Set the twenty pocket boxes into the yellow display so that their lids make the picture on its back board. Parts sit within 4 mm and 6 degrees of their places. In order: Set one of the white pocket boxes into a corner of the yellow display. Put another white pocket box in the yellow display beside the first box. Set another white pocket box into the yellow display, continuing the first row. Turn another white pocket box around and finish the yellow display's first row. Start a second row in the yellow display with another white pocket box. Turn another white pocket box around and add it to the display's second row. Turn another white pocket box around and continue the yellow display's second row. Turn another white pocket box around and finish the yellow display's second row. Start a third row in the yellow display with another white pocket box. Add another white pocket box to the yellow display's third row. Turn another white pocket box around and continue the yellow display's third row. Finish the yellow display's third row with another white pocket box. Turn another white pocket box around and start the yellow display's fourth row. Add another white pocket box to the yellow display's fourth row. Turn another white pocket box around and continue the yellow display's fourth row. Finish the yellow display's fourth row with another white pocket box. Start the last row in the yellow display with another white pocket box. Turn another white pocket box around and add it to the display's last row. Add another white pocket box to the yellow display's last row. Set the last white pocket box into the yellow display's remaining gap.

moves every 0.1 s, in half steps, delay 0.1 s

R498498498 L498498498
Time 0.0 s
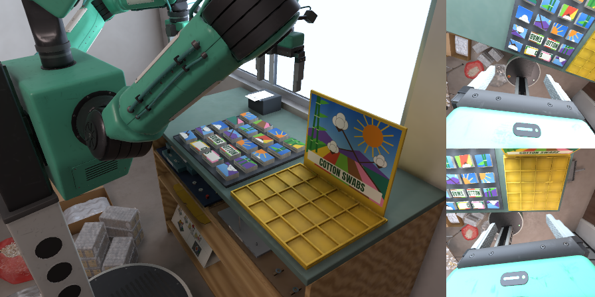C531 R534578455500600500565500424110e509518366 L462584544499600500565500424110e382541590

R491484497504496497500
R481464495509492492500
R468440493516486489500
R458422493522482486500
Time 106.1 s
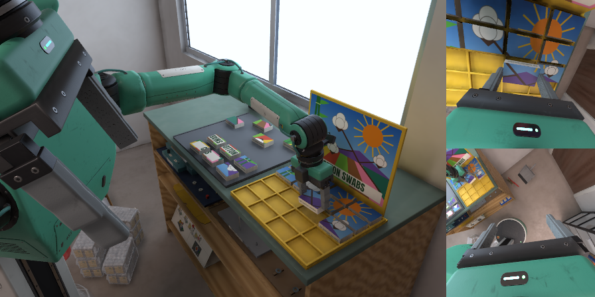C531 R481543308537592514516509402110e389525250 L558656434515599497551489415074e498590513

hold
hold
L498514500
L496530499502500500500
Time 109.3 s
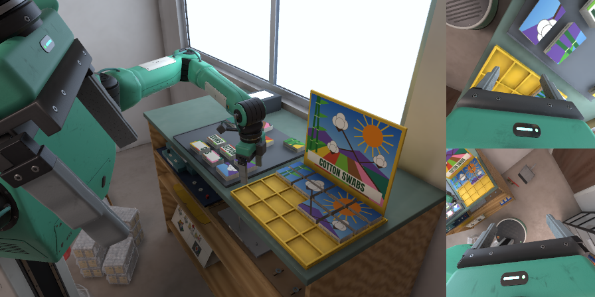C531 R481543308537592514516509402110e389525250 L515656471502600503544497590090e464588544

L436500550498412500500
L438500550498412500500
L445502544496420501500
L452504539498432500500
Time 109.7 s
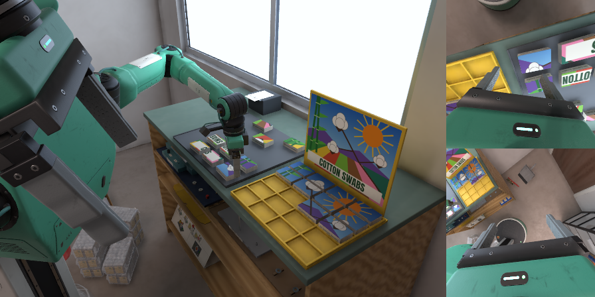C531 R481543308537592514516509402110e389525250 L502656481500600501482499598090e447586551

L466504526498452500500
L478502516500470500500
L489500508500486500500
hold
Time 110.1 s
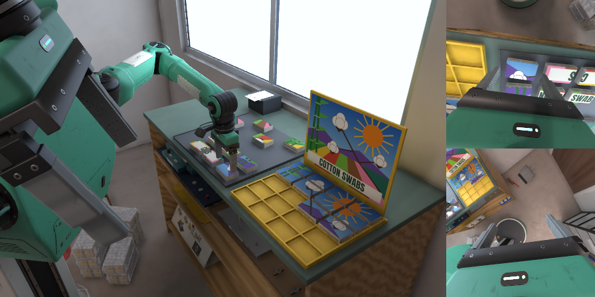C531 R481543308537592514516509402110e389525250 L496657487500600500452500588090e436583554

hold
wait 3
L500498498
hold
L498498498
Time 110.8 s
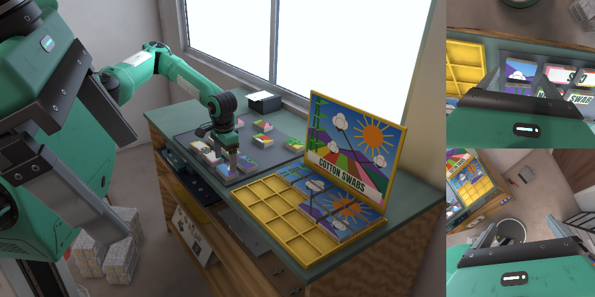C531 R481543308537592514516508402110e389525250 L496657486500600500452500588090e435583554

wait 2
L503514504
L505530507
L503534506
L500528502500500500497
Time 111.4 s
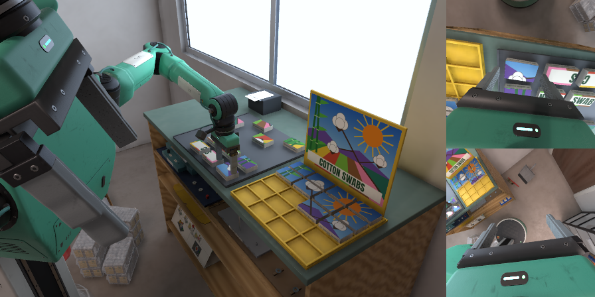C531 R481543308537592514516509402110e389525250 L496660487500600500452500588090e436584554

L498516498
L498504500500500498497
L498498500
L498498500500500500497
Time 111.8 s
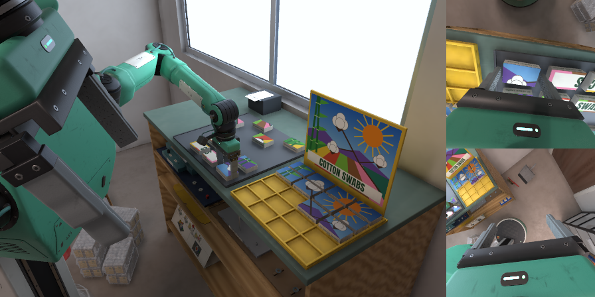C531 R481543308537592514516509402110e389525250 L497664487500600500452500588084e437584554

hold
L500498498500500500497
hold
L498498500500500500497
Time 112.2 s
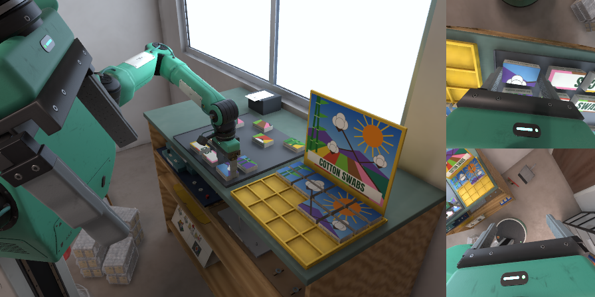C531 R481543308537592514516509402110e389525250 L497664487500600500452500588078e437584554

L498498500
L498498500500500500497
hold
L498494500500500500497
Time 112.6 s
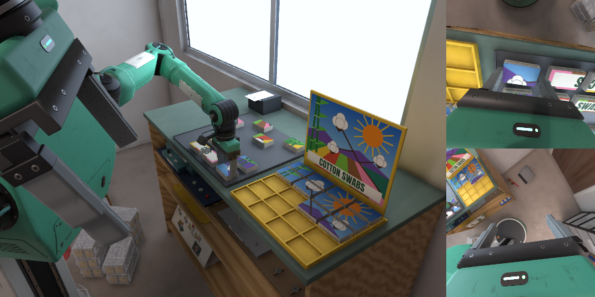C531 R481543308537592514516509402110e389525250 L497664487500600500452500588075e437584554

L500476498500502500500
L501458496500506500500
L510454490502522500500
L520462484502542502500
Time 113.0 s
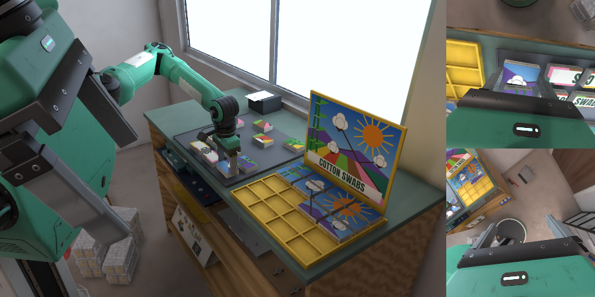C531 R481543308537592514516508402110e389525250 L497660487500600500453500588074e437584554

L532474476503562504500e553504489
L541486470503576504500
L545494466503584504500
L545498466505586503500
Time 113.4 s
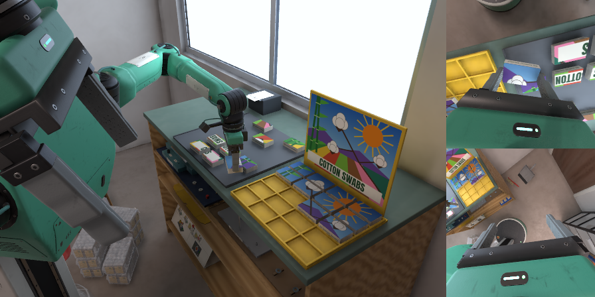C531 R481543308537592514516508402110e389525250 L504654483498600502493498600074e446585552

L547498465504588501500
L547498465504588501500
L547498467504588501500e561502469
L547498467506588501500
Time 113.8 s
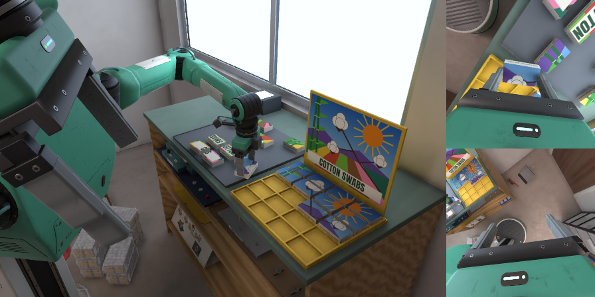C531 R481543308537592514516508402110e389525250 L514654475499600506554496584074e459588546

L549496467506588499500
L549498465504588497500
L549498465504588497500
L549498465504588497500
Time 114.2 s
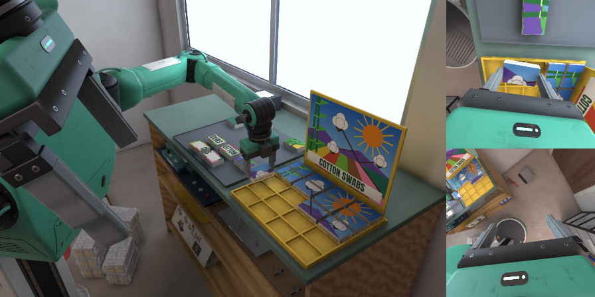C531 R481543308537592514516509402110e389525250 L524654468504600508594494534074e470588540

L549496465504590497500e539494471
L548498463503590495500
L550498463503588493500
L548500463501586496500
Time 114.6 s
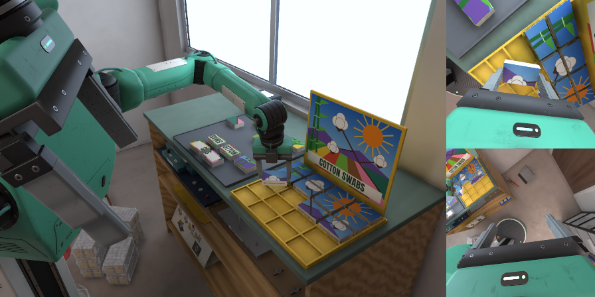C531 R481543308537592514516509402110e389525250 L535654461511599506595492470074e478588534

L543504466501580496500
L536506471501568496500
L525506479499550496500
L514504487500530498500
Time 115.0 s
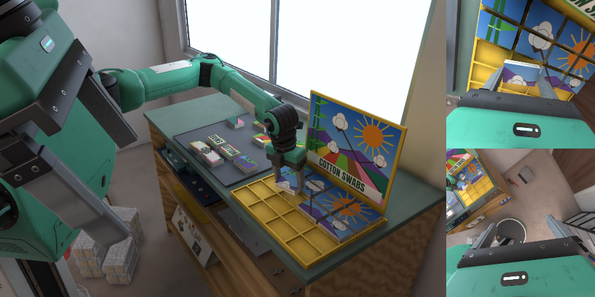C531 R481543308537592514516509402110e389525250 L545656453515599499563490423074e484589529

L505502495500514498500
hold
hold
L498498500500500500500
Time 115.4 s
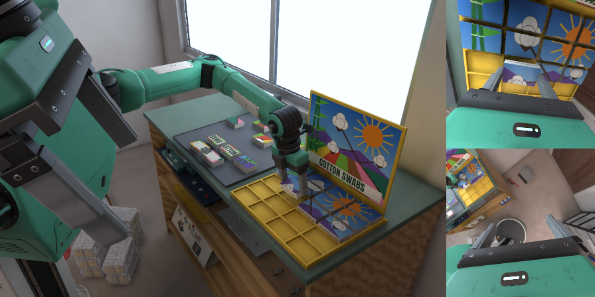C531 R481543308537592514516509402110e389525250 L547656452516599497551489415074e485589528

hold
L498500500
L498512502
L498526502502500502500
L498524500
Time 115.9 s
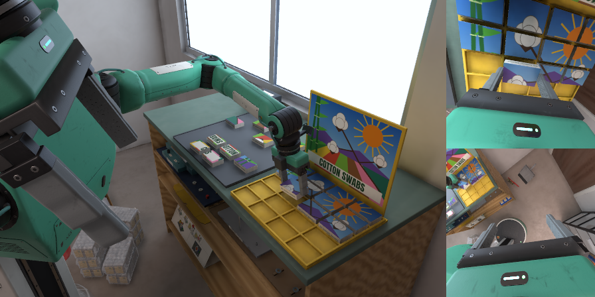C531 R481543308537592514516509402110e389525250 L547658452516599497551489415074e485590528

L498514500
L494508501
L490508502498500502500
L494510503492502512500
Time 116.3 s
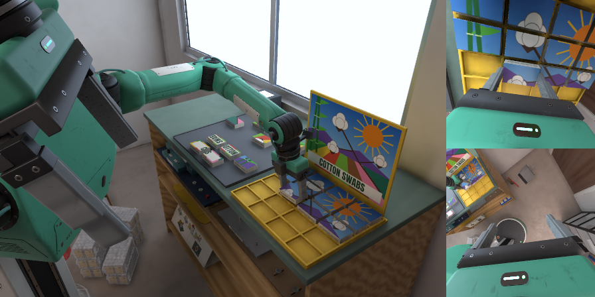C531 R481543308537592514516509402110e389525250 L547662452515599498551490415074e485591528

L500510502487502521516e505500495
L500506502491502516500
L500500500
hold
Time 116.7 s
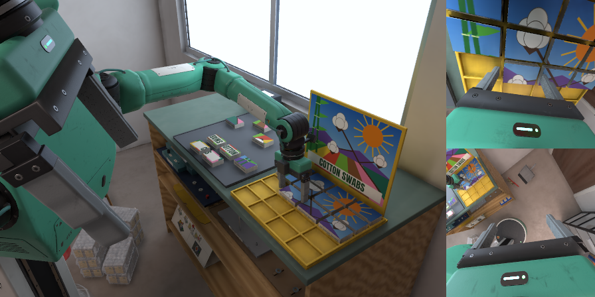C531 R481543308537592514516509402110e389525250 L547664452505600491551490414090e485591527

L498494500
L496482503
L495468507
L483464519
